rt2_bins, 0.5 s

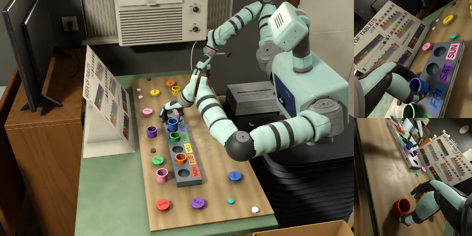R 383 -349 65, 0 0 -100, 87 50 0, 55, tips 13 6 104, 18 73 106, 3 73 105. L 571 -35 71, 0 0 -100, -90 43 0, 31, tips 13 -16 104, 19 -60 105, 3 -61 105. Base. Camera 734 1069 871, -13 -81 -57, -99 17 -1

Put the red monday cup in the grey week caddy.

0 128 128 128 128 128 128 81 128 128 128 128 128 128 128 128 128 129 128 114 128 128 128 203 129 129 128 128 128 128 128 128 128 128 128 128
